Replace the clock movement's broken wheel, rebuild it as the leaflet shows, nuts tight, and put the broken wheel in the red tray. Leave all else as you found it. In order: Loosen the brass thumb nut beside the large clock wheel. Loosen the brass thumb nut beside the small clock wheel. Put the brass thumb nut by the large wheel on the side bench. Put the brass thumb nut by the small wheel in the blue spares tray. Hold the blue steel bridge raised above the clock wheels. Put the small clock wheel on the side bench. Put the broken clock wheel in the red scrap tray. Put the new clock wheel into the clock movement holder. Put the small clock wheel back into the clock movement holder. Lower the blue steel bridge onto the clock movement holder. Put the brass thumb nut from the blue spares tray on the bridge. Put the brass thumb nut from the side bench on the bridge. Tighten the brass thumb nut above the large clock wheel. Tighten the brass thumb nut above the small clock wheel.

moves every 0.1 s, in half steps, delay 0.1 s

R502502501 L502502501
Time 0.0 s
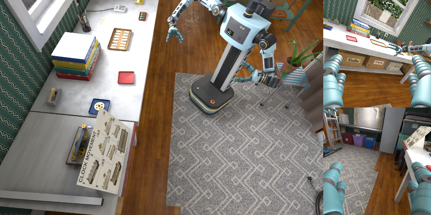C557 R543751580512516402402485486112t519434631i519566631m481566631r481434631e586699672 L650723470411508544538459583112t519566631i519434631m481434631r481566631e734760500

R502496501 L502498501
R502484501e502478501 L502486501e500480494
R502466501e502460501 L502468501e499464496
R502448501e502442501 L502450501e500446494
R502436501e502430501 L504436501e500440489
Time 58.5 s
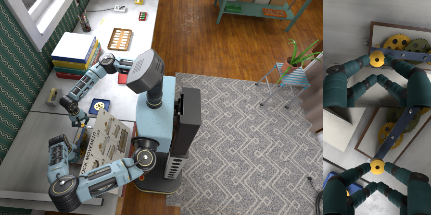C557 R391762380500600500413500451019t518483630i519518631m481506627r481494627e445687437 L394762325500600500496500600018t519517631i519482631m481494627r481506627e440670268

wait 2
R515500505500500500500 L504500489500510500500
R516500521500504500500 L500502477500522500500
R519500547500510500500 L495502456499546502500
R522502569500514500500 L487504436497568501500
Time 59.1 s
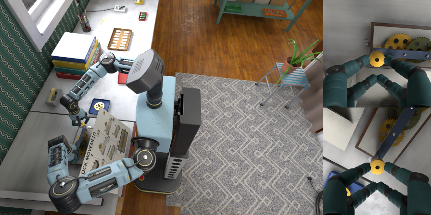C557 R391762383500600500411500454019t518483630i519518631m481506627r481494627e446687440 L394762322500600500507500600018t519517631i519482631m481494627r481506627e441671266

R525502596500520500500 L482508415497592501500e502532490
R526504616500524500500 L476516402498610499500e501536492
R528504629500528500500 L472532401498620499500e499542497
R528506634501528498500 L472550407498624499500e490552511
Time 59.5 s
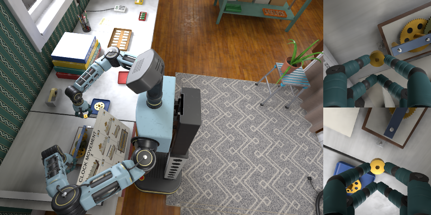C557 R393762402499600500405499467019t518483630i519518631m481506627r481494627e453686454 L389764308500600500559500581018t519517631i519482631m481494627r481506627e445674259

R527508631501530498500 L474570418499624502500i501520491e477562528
R527512631499530497500 L476582432499618502500
R526522628500534500500 L482584449499600502500i501520491
R525532626500536500500 L489578464499580502500i501520491
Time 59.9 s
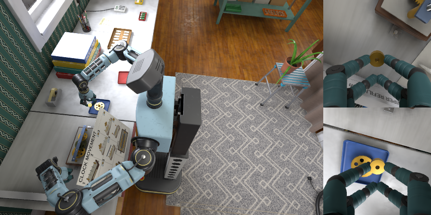C557 R396764424499600499401499485019t518483630i519518631m481506627r481494627e463686466 L384777296501600500596499527018t519517631i519482631m481494627r481506627e445681258

R526546622501540498500 L497562478499552502500i501520491
R526558618501542498500 L502548488499530502500t499488495i502520491
R523564613501542498500t500511496i500479491 L506532496i502520491
R522566604502538501500 L508520501500506500500i502520491
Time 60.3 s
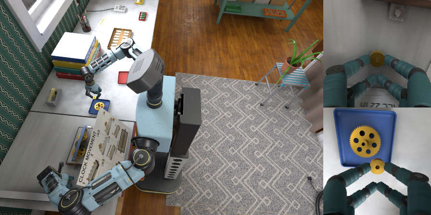C557 R399772443500600499400500508019t518483630i519518631m481506627r481494627e471688472 L382786293500600500600500504018t518517631i519483631m481494627r481506627e444687260

R519564588502532501500 Li502520492
R516558567502526501500 Li502520492
R512550543 Li502520492
R509540522502510501500 Li502520492
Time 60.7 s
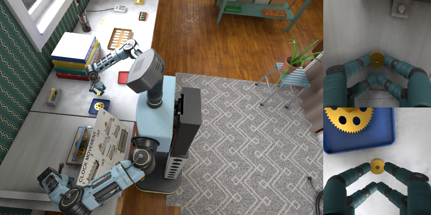C557 R401783456500600499403500525019t518483630i519518631m481506627r481494627e474692473 L382787292500600500600500504018t518517630i519483631m481494627r481506627e444688261

R508528507 Li502520492
R508516503 Li502520492
R507508498 Li502520492
Li501520492
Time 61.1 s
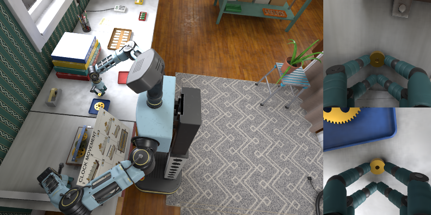C557 R401786457500600499404500527019t518483630i519518631m481506627r481494627e474693473 L382787292500600500600500504018t518517630i519483631m481494627r481506627e444688261

Li501520491
Li501520491
R508502496 Li501520491
Li501520491
Rt500506499i500490497m500497499r500503499 Lt500494498i501511496m500504498r500496498
R508502495t500501500i500500501m500499500r500499500 Lt501500500i500500501m500499500r500499500
Rt500498500i500502500m500502500r500498500 Lt500502500i500498500m500498500r500502500
Rt500496500i500504500m500504500r500496500 Lt500504500i500496500m500496500r500504500
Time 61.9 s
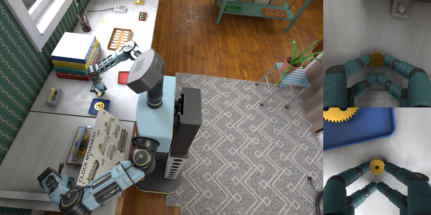C557 R401786457499600500404500527022t518481631i519519631m481507627r481492627e474693473 L382787292500600501600500504022t518519631i519481631m481492627r481507627e444688261

Rm500504500 Lt500505500i500495499m500491501r500510501
Rr500497500 Lt500505501m500489503r500512503
Rm500507502r500494502 Lt500501500i500498500m500489503r500511503
Rm500508502r500493502 Lr500508502
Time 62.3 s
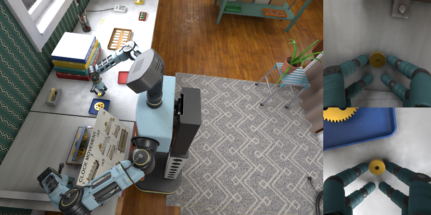C557 R401786457500600500404500527028t518478631i519522631m481511628r481488628e474694473 L382787292500600500600500504031t518524631i519477631m481482630r481518630e444688261

Rm500509503r500492503 Lt500499500m500495501r500505501
Rt500499500i500501500m500507502r500493502 Lm500497501r500503501
R506498494m500506502r500494502 L514498507
R506494494 L514494507
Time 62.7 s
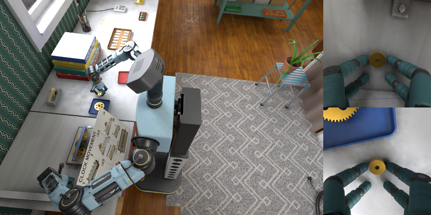C557 R401786457500600500404500527029t518477631i519523631m481520630r481480630e474694473 L382787292500600500600500504030t518523631i519476631m481478631r481523631e444688261

R506482494 L514482507
R508468495e466498477 L514466507
R507454486496498501500r500499500e471492481 L515444516e481490529
R506442472490500503500 L519426530498504499500
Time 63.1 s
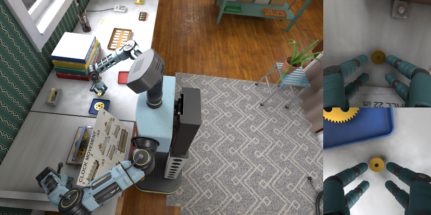C557 R401782458499600500404500527030t518477631i519523631m481522631r481478631e474691474 L381783292500600500600500505030t518523631i519476631m481477631r481523631e445685259

R501438449481500506500 L522414550498506499500
R499444425471502509500 L527412573499508497500
R495450401460504511500 L530420594499510497500
R494458385453504513500 L532434611501510498500
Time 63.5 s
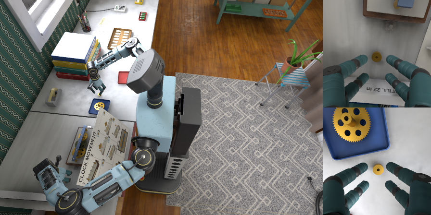C557 R400772445494598483404499529030t518477631i519523631m481522631r481477631e477689476 L383767304499600500600501502030t518523631i519476631m481477631r481523631e445678259

R493464376450504514500 L534454625501510498500e450496586
R493466372448506515500 L534472631501510498500e448502598
R493468372447506517500 L532486637e444510616
R493468372446506519500 L531494639500508500500
